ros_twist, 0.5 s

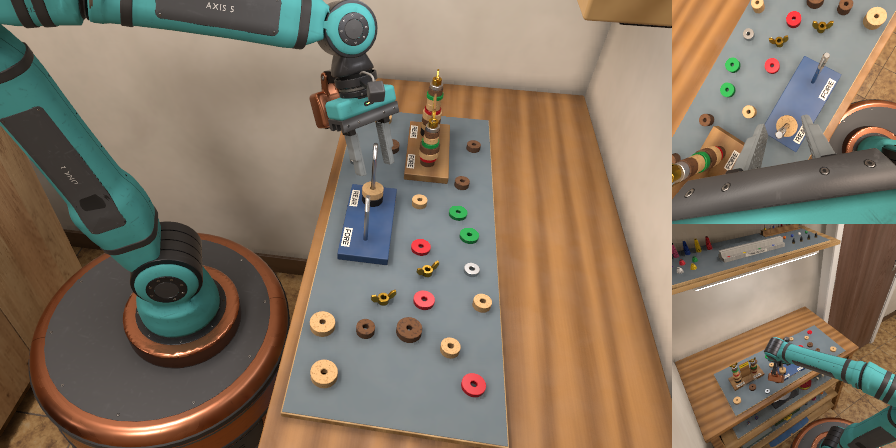R 474 40 115, 27 -33 -91, -77 -64 0, 48. Camera 496 -712 712, -8 70 -71, 99 12 0

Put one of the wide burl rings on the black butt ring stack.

twist: {linear: {x: 0.016, y: 0.111, z: 0.058}, angular: {x: 0.00, y: 0.00, z: 0.21}}
gripper: {position: 0.050}
